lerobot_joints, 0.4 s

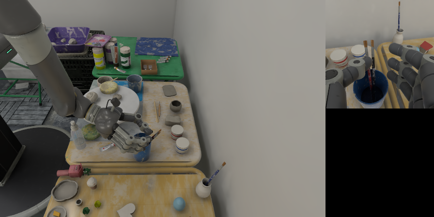R joints 31 58 14 124 18 -80 101, 672 -168 717, 90 -21 -38, -23 -97 -1, 29, tips 0 -27 175, 30 25 177, 0 25 178, -30 27 178. Torso joints 645. Camera 685 -603 1254, 7 73 -68, 100 -4 6
{"j1.pos": 30.6, "j2.pos": 57.6, "j3.pos": 13.5, "j4.pos": 124.5, "j5.pos": 17.7, "j6.pos": -80.1, "j7.pos": 101.0, "grip.pos": 19, "thumb_x.pos": 0.0, "thumb_y.pos": -26.5, "thumb_z.pos": 175.1, "index_x.pos": 30.3, "index_y.pos": 24.7, "index_z.pos": 177.4, "middle_x.pos": 0.0, "middle_y.pos": 25.4, "middle_z.pos": 177.8, "ring_x.pos": -30.3, "ring_y.pos": 26.7, "ring_z.pos": 178.1, "t1.pos": 644.9}

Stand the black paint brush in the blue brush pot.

{"j1.pos": 30.6, "j2.pos": 57.6, "j3.pos": 13.5, "j4.pos": 124.5, "j5.pos": 17.7, "j6.pos": -80.1, "j7.pos": 101.0, "grip.pos": 30, "thumb_x.pos": 0.0, "thumb_y.pos": -35.0, "thumb_z.pos": 175.3, "index_x.pos": 30.3, "index_y.pos": 32.9, "index_z.pos": 178.0, "middle_x.pos": 0.0, "middle_y.pos": 33.1, "middle_z.pos": 177.5, "ring_x.pos": -30.3, "ring_y.pos": 32.6, "ring_z.pos": 178.4, "t1.pos": 644.9}
